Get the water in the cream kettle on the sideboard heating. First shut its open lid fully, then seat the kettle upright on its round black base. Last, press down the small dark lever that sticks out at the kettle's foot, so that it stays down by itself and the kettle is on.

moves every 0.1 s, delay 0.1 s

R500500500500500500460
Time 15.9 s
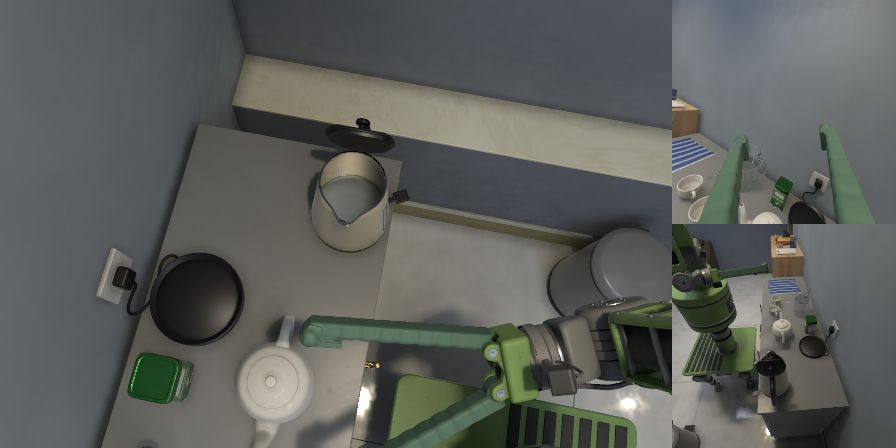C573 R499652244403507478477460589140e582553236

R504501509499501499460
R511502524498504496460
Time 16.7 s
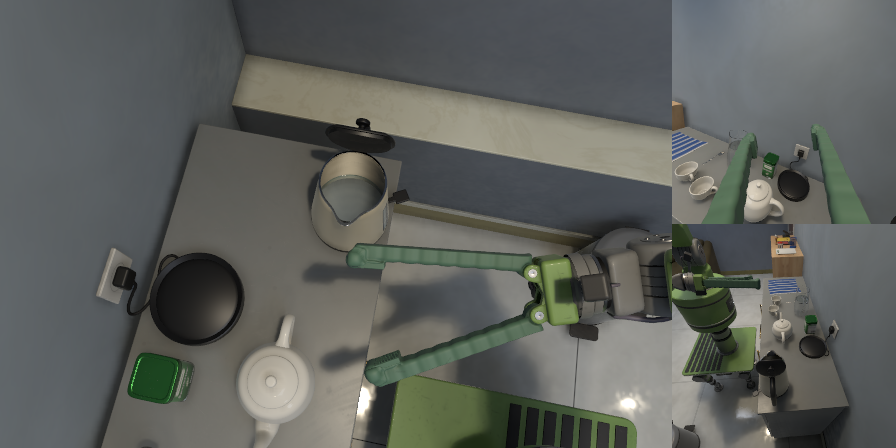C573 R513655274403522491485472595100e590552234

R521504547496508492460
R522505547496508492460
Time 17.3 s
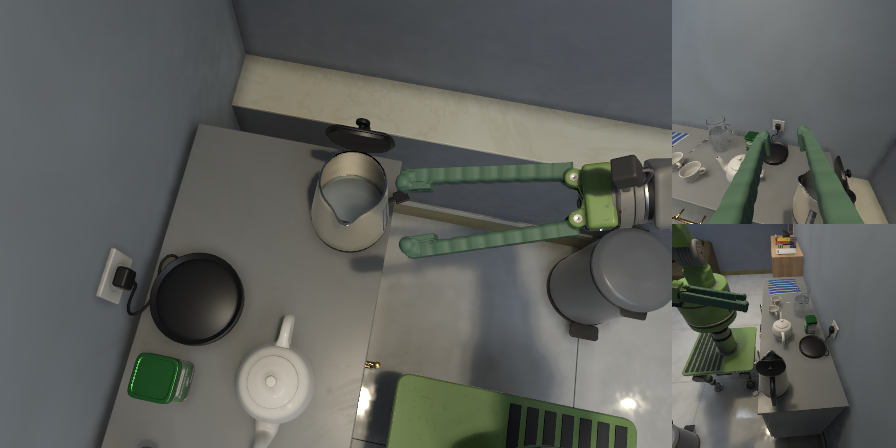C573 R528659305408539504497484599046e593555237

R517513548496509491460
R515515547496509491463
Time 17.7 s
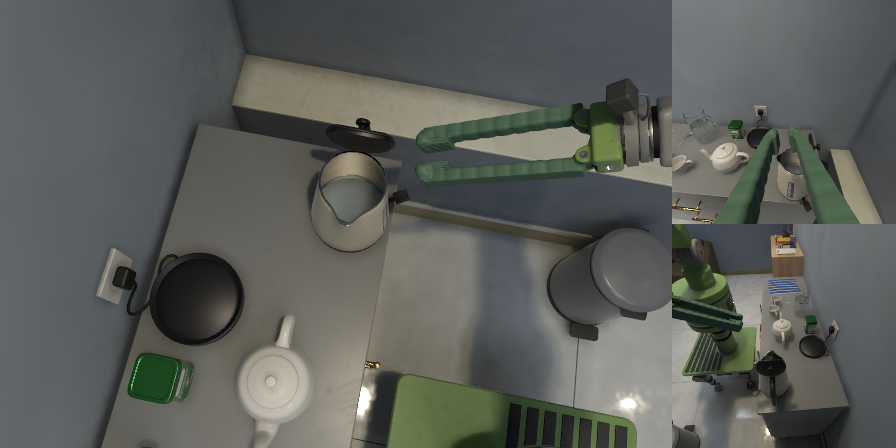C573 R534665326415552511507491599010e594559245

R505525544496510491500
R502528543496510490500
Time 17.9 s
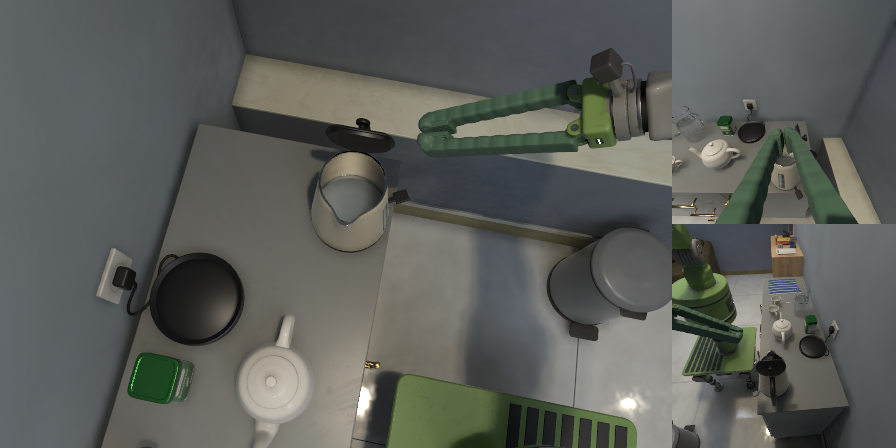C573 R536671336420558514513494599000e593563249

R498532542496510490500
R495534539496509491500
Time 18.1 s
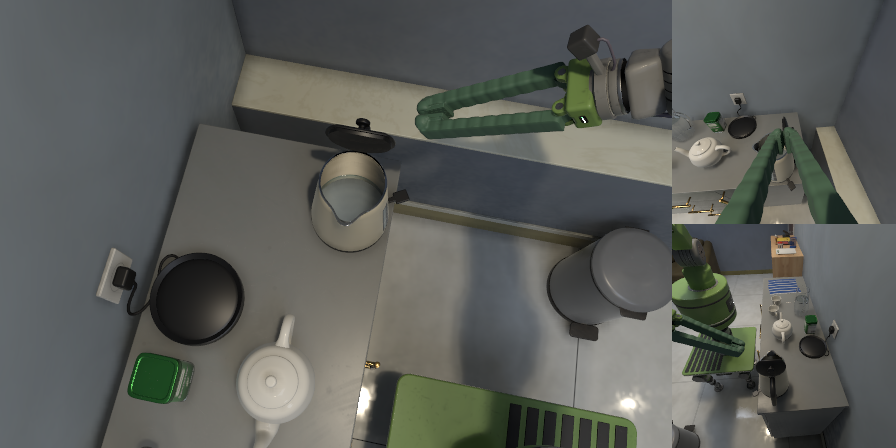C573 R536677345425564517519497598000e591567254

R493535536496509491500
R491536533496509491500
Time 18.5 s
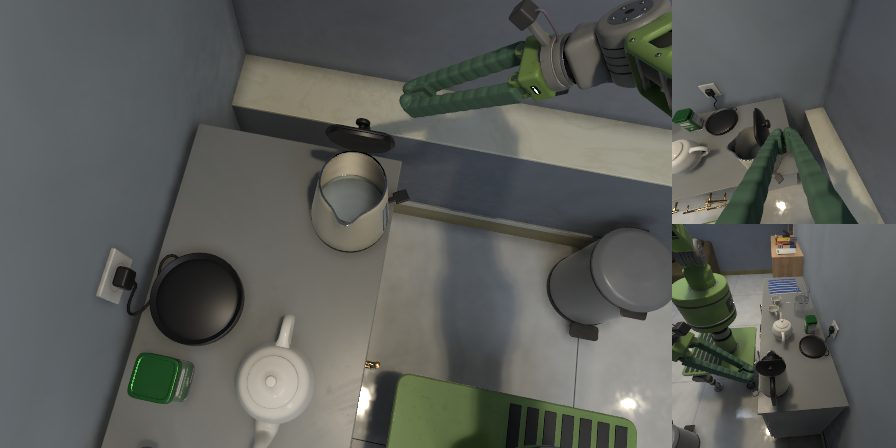C573 R533692360436574520530501595000e585577264

R494516512500504497500
hold
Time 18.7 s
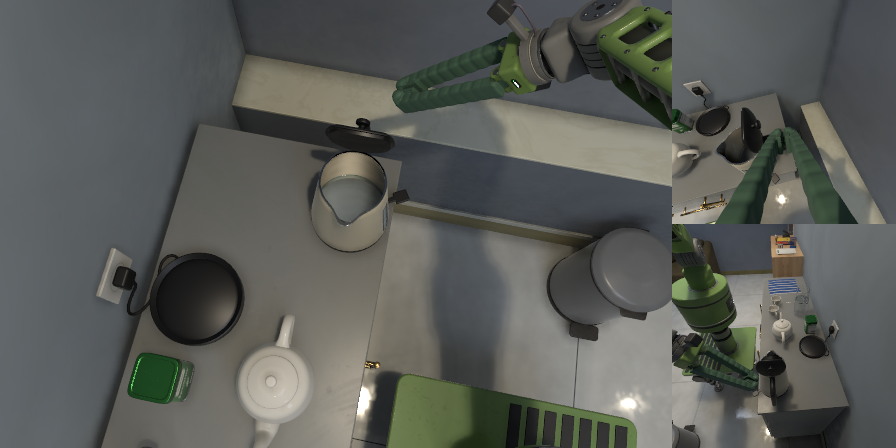C573 R531696363438576521533501594000e584579266

R499501500501501499500
R499500499
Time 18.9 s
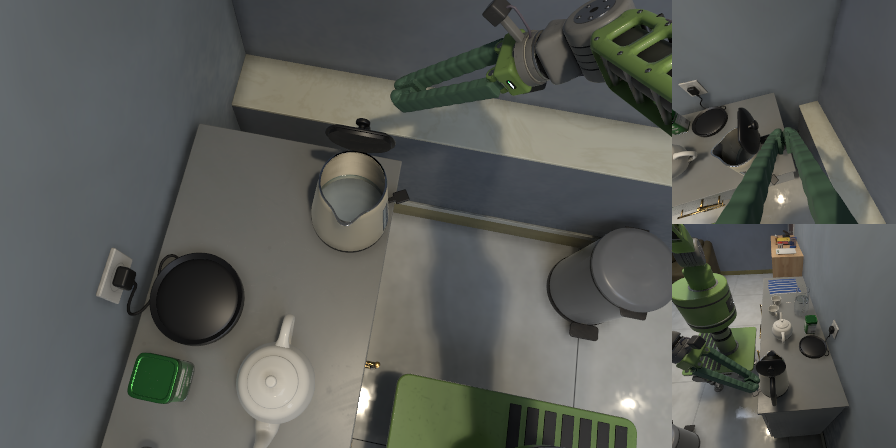C573 R531696363439576522533500594000e584579266

hold
R492502498
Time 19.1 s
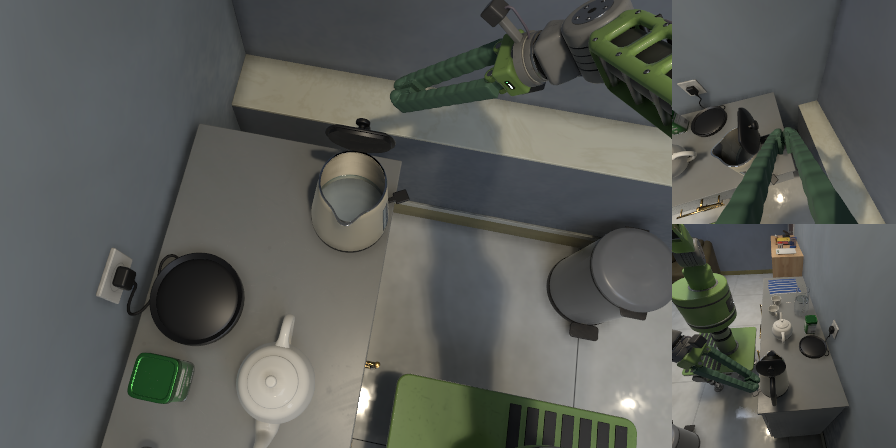C573 R531696363439576522534500594000e583579266

R480506496
R470509493
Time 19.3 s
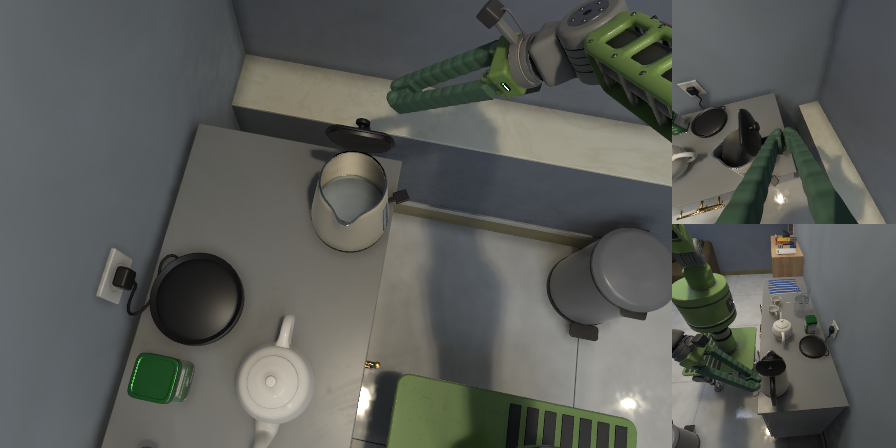C573 R527698362439576522534500594000e581579266

R465509491
R471504486
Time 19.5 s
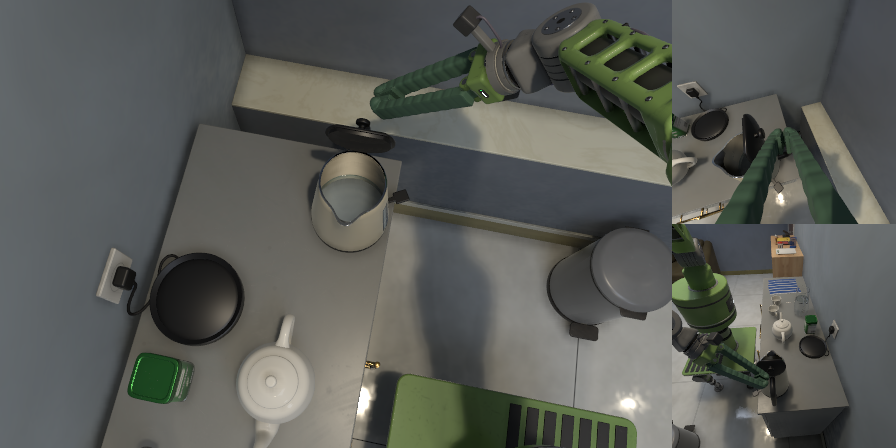C573 R521699361439576522534500594000e579579266

R480499478
R487495473
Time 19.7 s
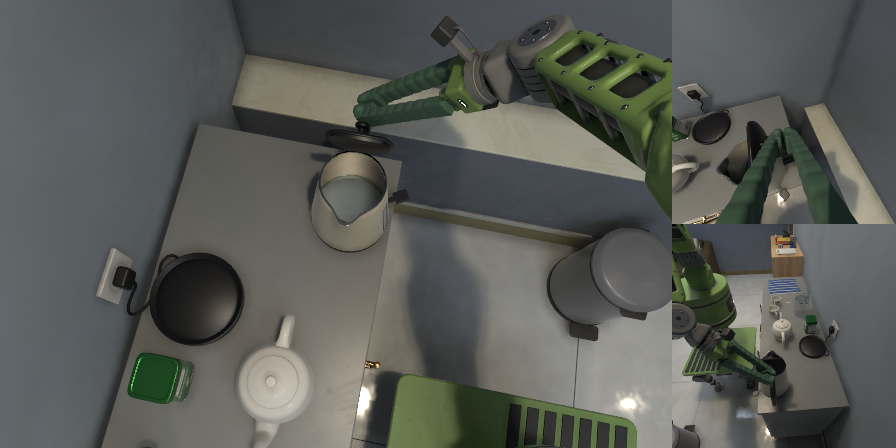C573 R515700357439576522534500594000e576578264

R492495471
R494498471
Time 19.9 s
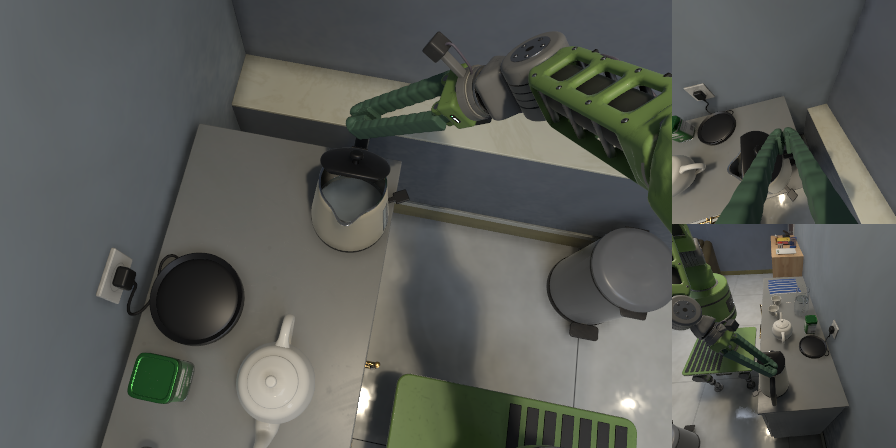C573 R512699349439576523534499594000e574572259

R494503471
R494508472
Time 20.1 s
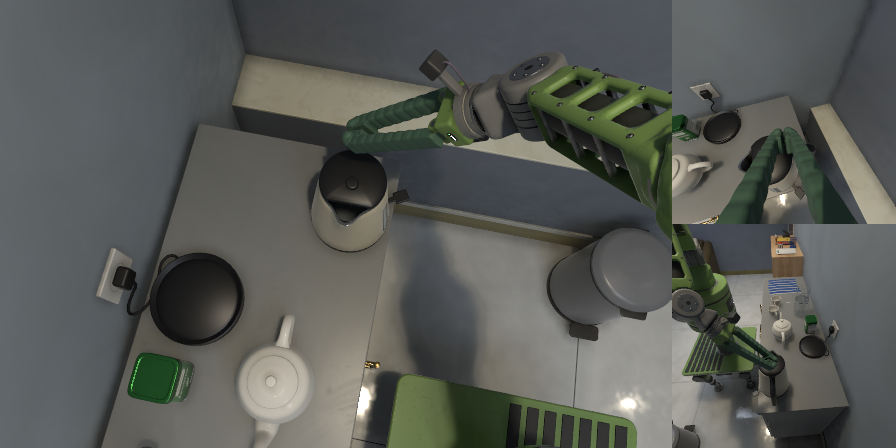C573 R511699343439576523534499594000e573569256

R495512474
R496514480
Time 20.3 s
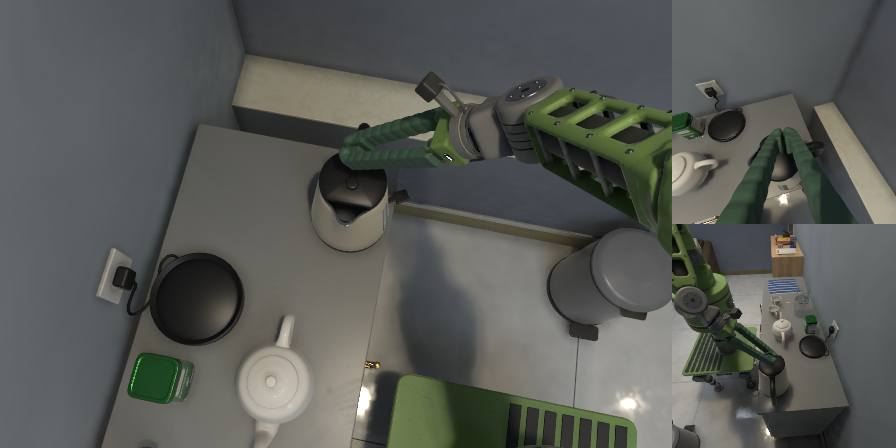C573 R510701338439576523534499594000e573568255

R497514485
R497514488
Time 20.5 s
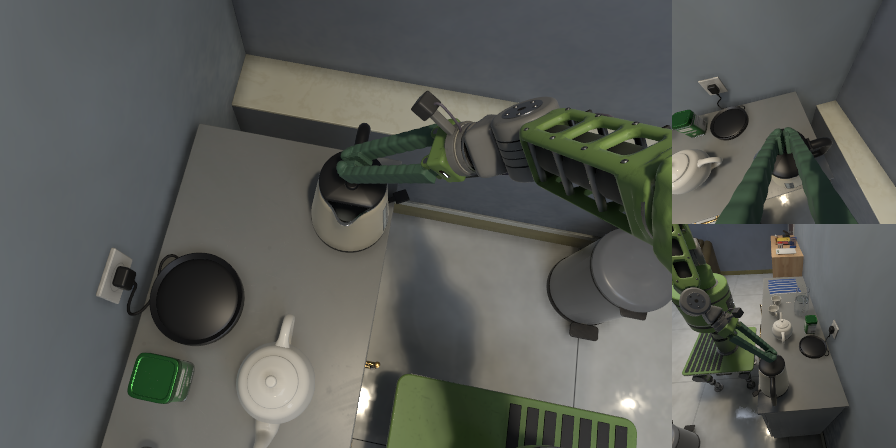C573 R509704334439576522534499594000e572568254

R498513490
R499508494
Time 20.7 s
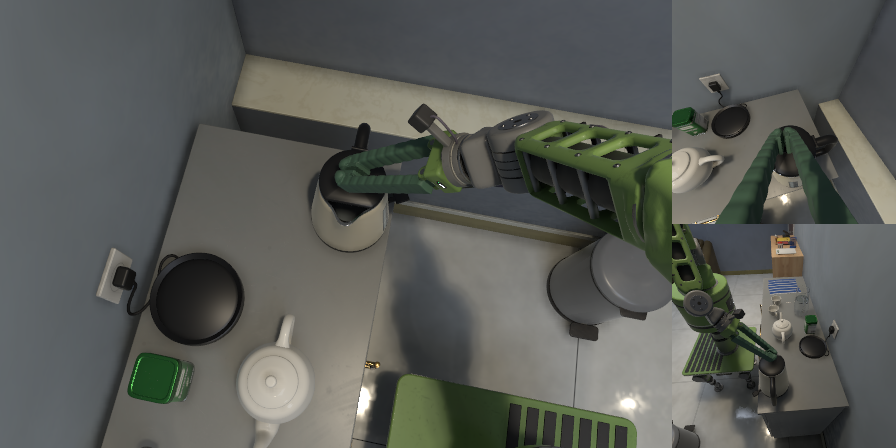C573 R509707332439576522534499594000e571568255

R500504497
hold
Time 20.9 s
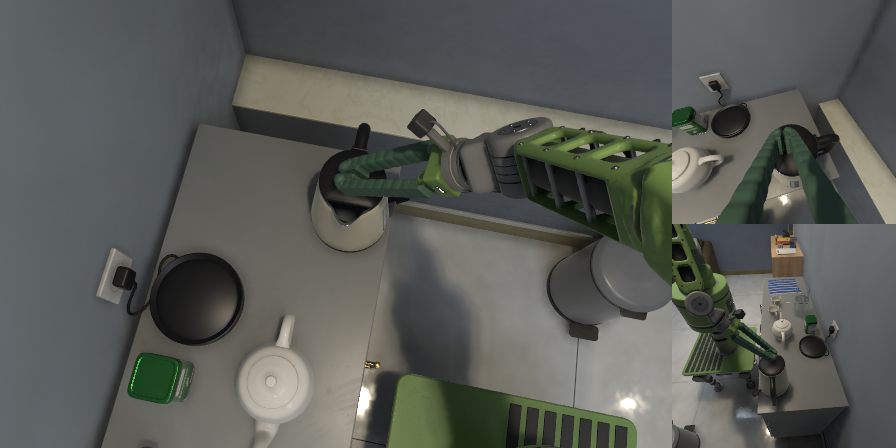C573 R509707331439576523534499594000e571568255

hold
R510500503500499505500
R522496508502498510540
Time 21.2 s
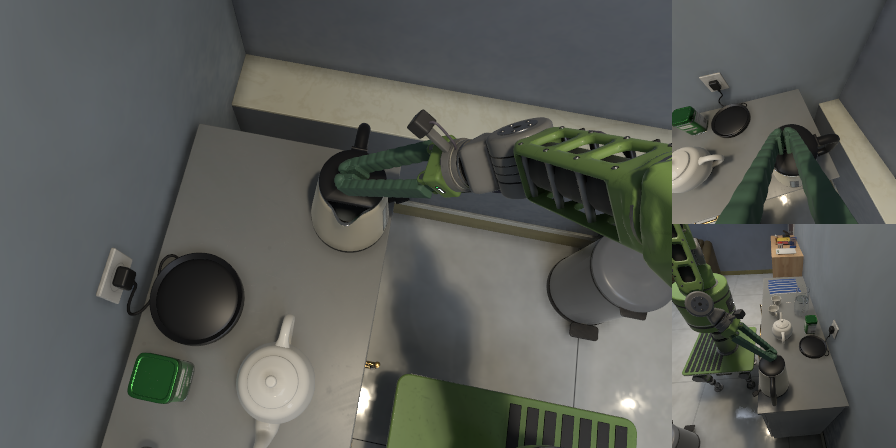C573 R509707331439576523534499594000e571568255

R532495516504497514540
R534498520505496516540
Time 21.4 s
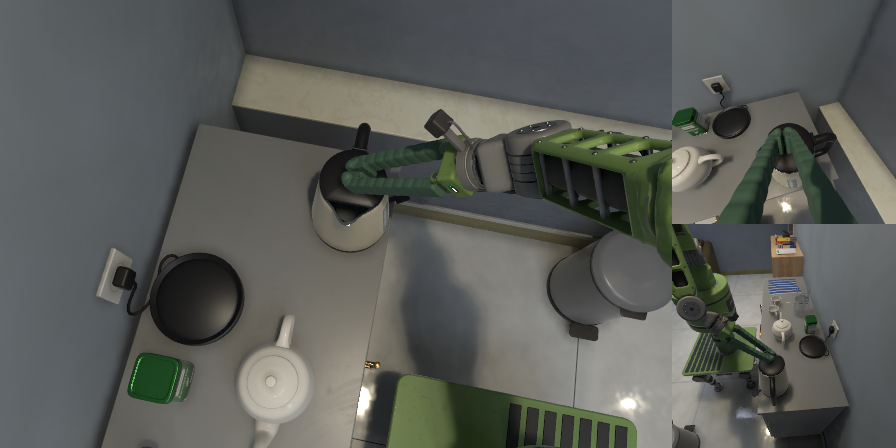C573 R515706334432569523532500595000e579572260

R532506524505496517540
R531514525504496517540
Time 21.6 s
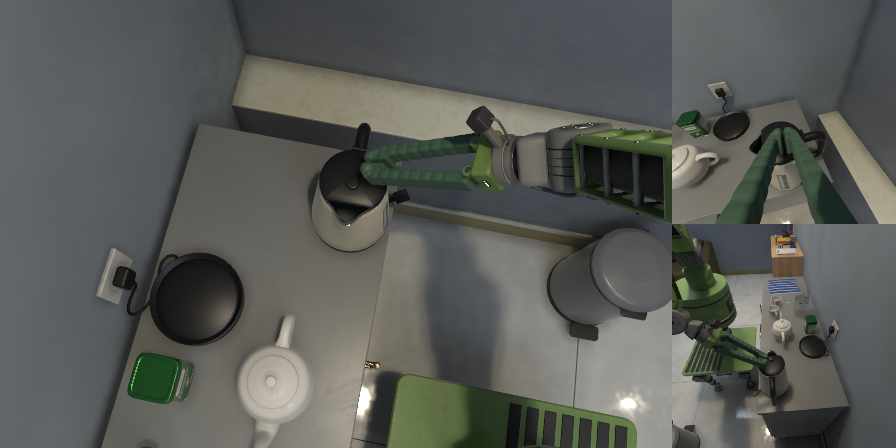C573 R522706338423560523529500596003e588580267

R529520526504496518540
R527523526505497518533
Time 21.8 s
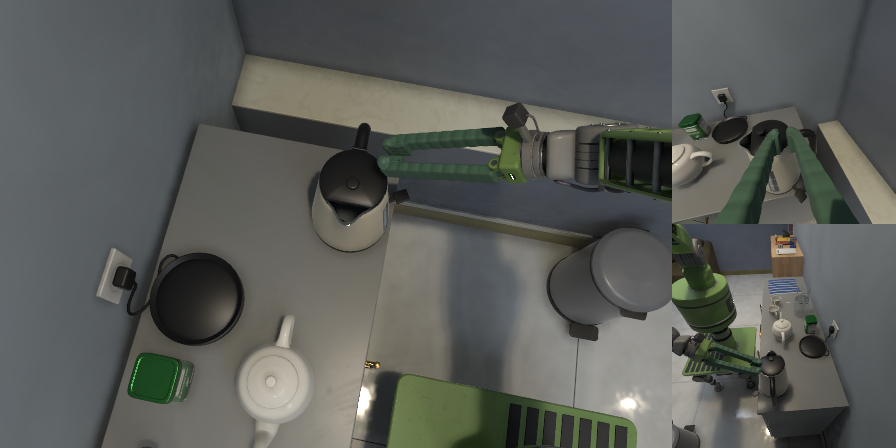C573 R529710344415549522525501597019e596593275

R522526525505498518500
R517528523505498518500
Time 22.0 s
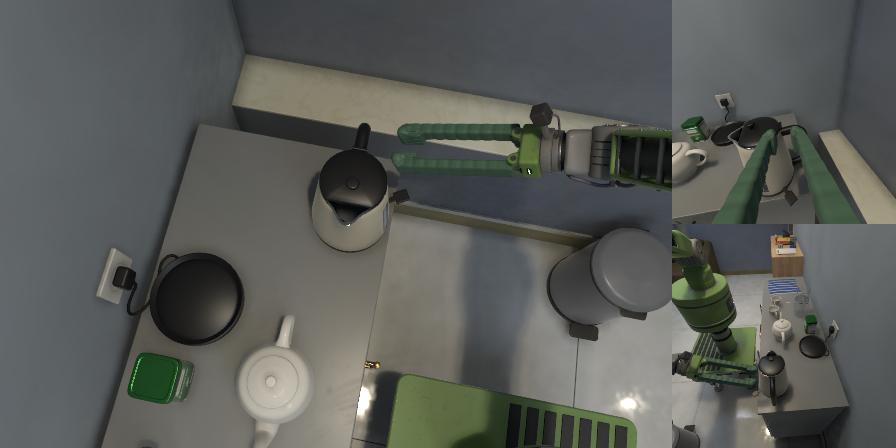C573 R535715350409536521522501597037e603610281

R507531520505499517500
R498533517504500517500
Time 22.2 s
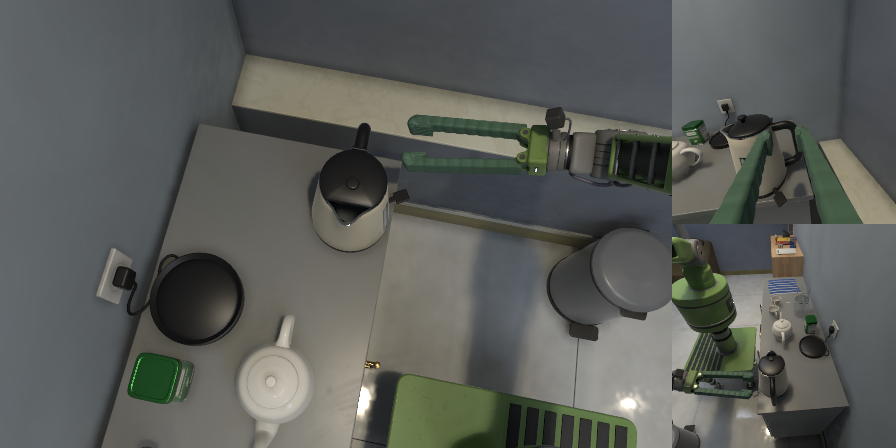C573 R538722355405523519520501598048e606628285

R492530512503501514500
R491524508503502510500
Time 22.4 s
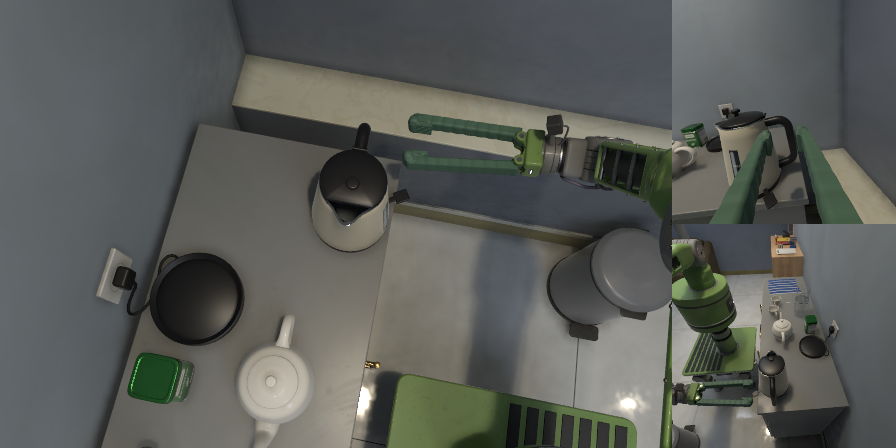C573 R537729358402511518518501598048e606646287

R493512504502502506500
hold
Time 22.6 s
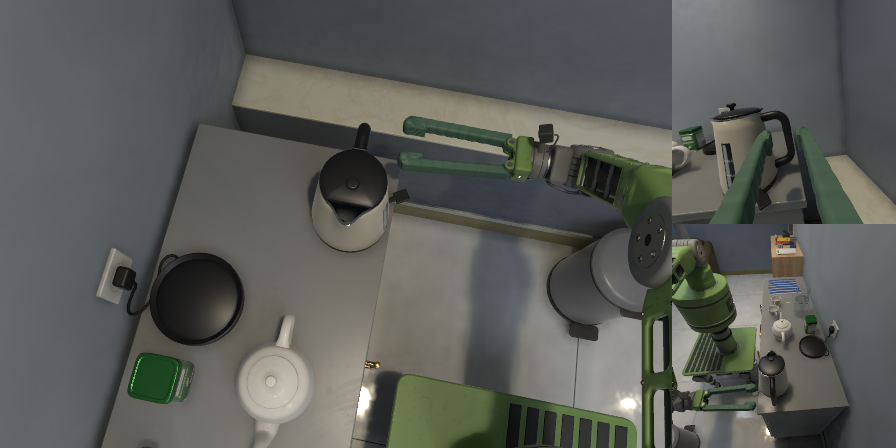C573 R536733359402505518518500598048e606651287

R499501501
hold
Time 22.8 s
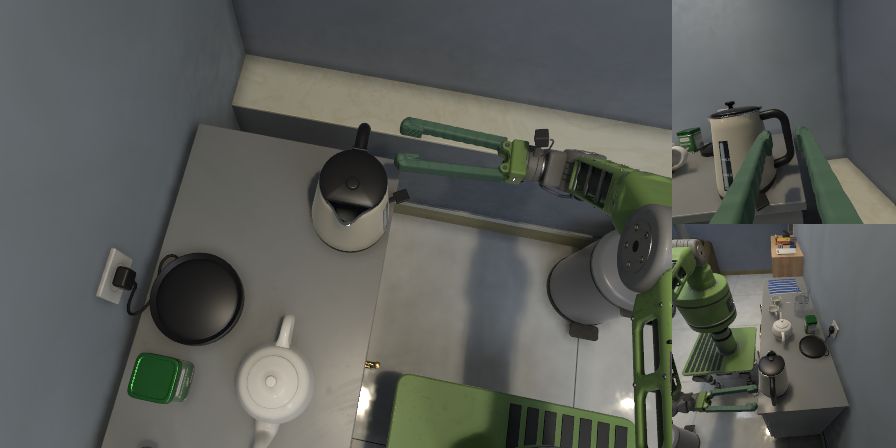C573 R535734359402503519519500598048e605654286

R498500501
R488499504
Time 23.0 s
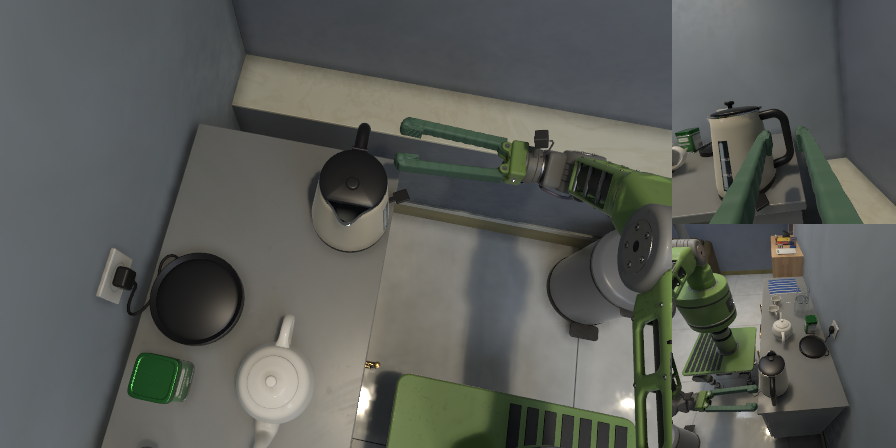C573 R535734359402503519520500598048e605654286

R477499506
R473499506500499500500
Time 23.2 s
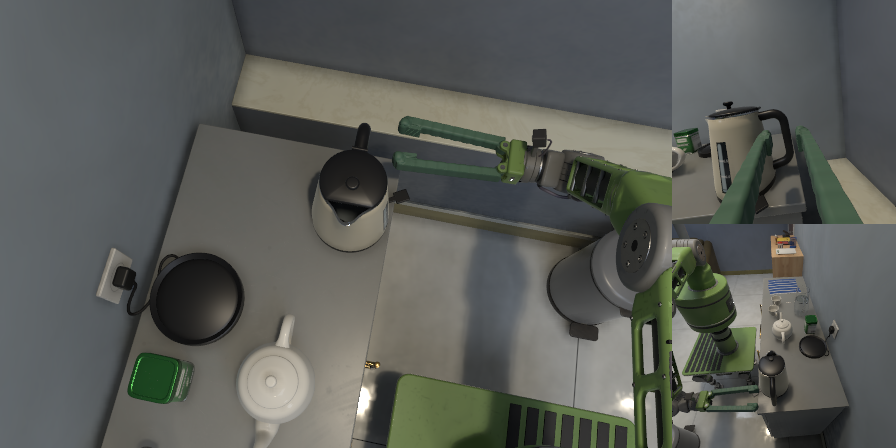C573 R532734360402503519519500598048e602654287

R473499506
R475499506
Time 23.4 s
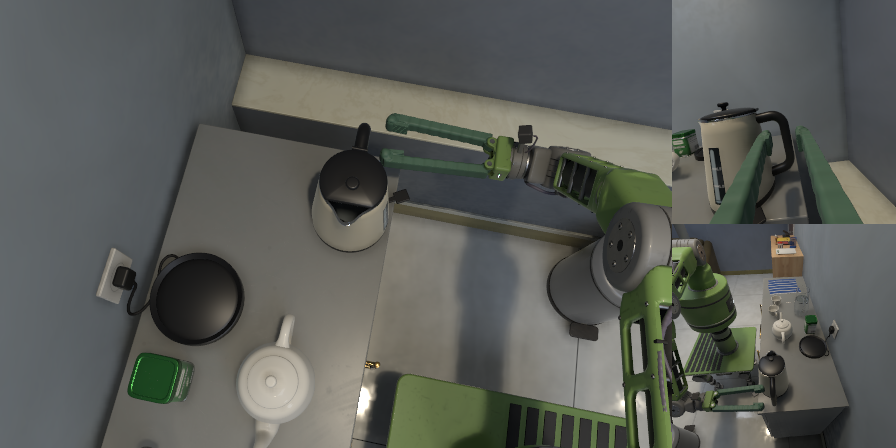C573 R526733362402503518518500598048e598655288

R476500505500501500460
R480500504500501500460
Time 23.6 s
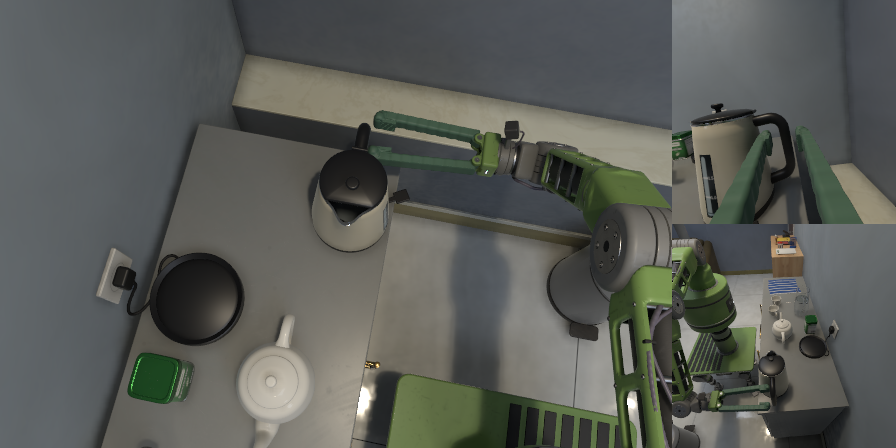C573 R520733363402503518518500598048e594655288

R484500503500500500460
R491500502
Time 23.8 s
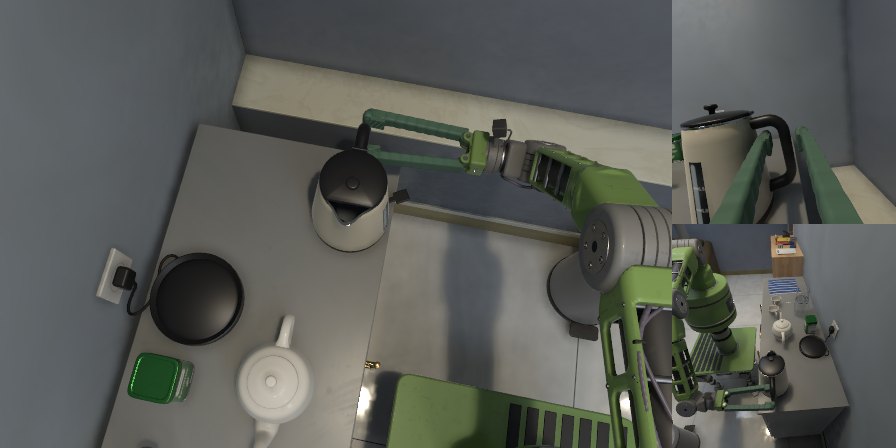C573 R516733364402503519519500598047e592656288

R497501500500500500460
R501500500500501500463
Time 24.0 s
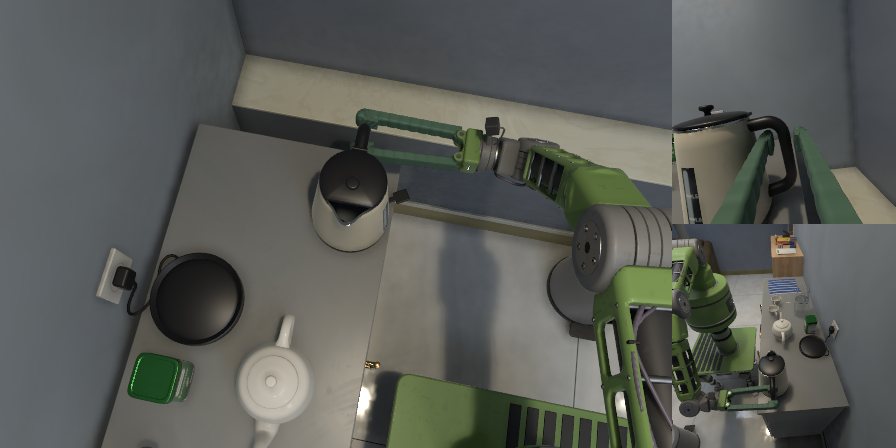C573 R514733364402503518518500598037e592656288

hold
R500500499
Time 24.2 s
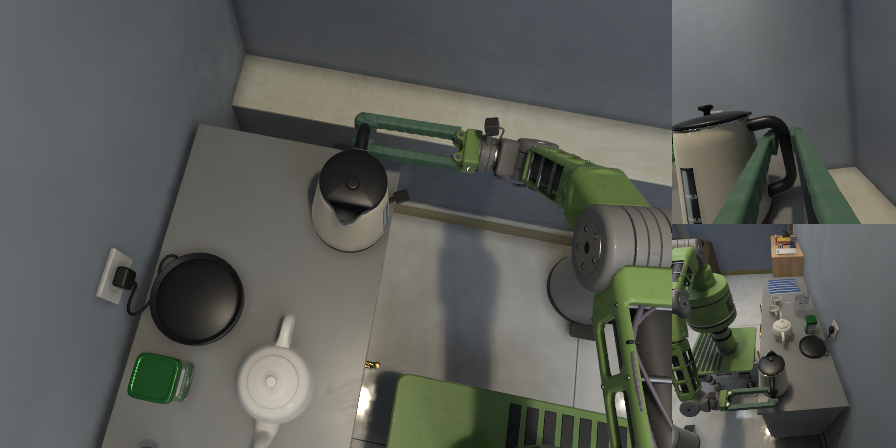C573 R514733364402503519519500598021e592655288

hold
R500499499
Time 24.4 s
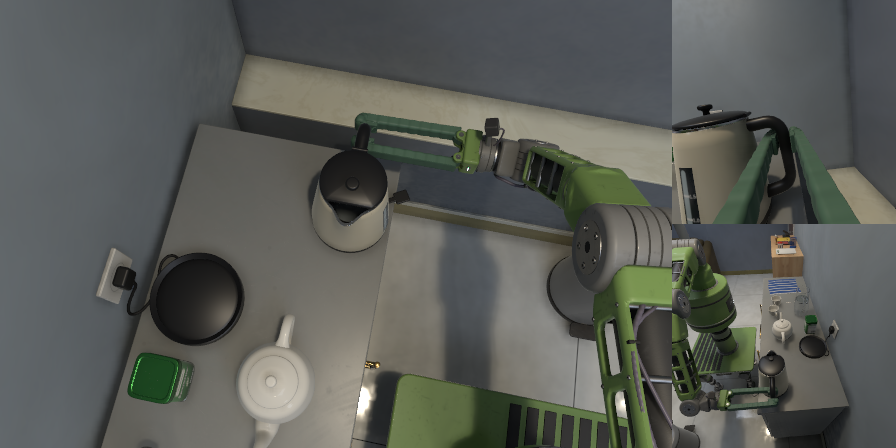C573 R514733364402503519519499598020e592655288

R499493499
R497485498
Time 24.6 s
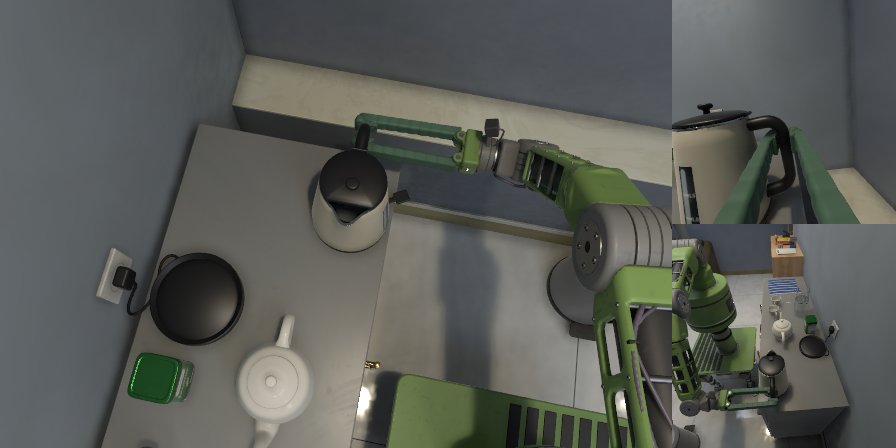C573 R514733364402503519519498598019e592655288

R493474496
R489468493
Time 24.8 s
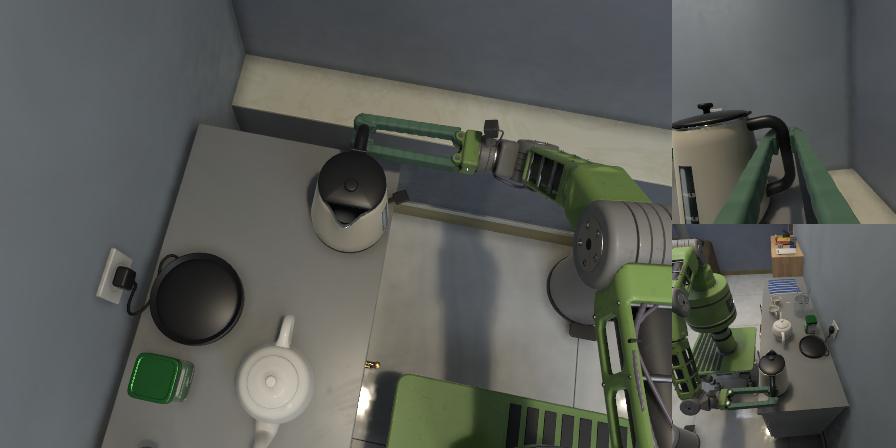C573 R513730364402504520520495598019e591649289

R482467488492499501500
R475472485
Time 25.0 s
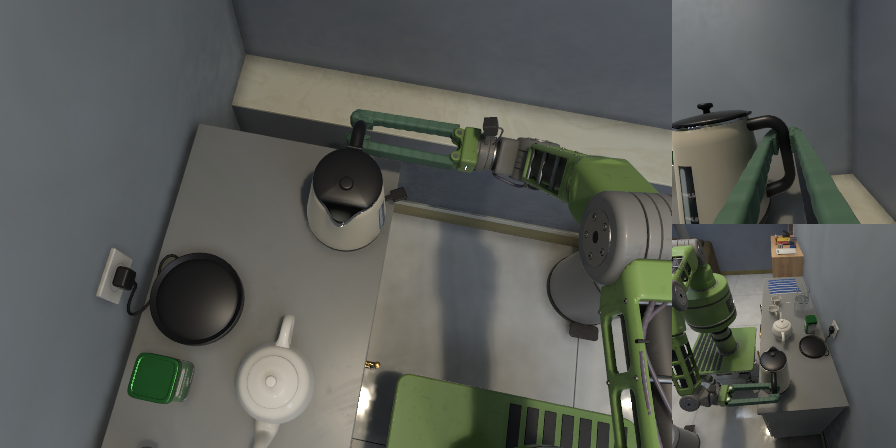C573 R510724362402504520520496598019e588640289

R466483480
R460493476
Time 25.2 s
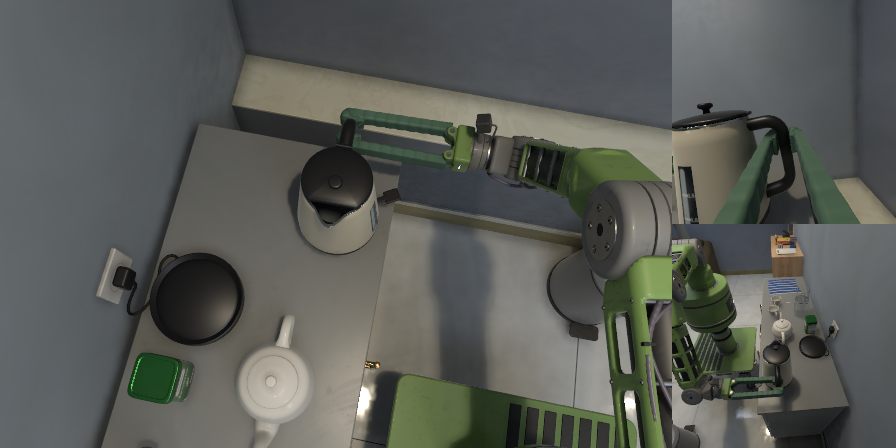C573 R504719358402505520520497598019e583634288

R458498474495499502500
R458499473493498502500
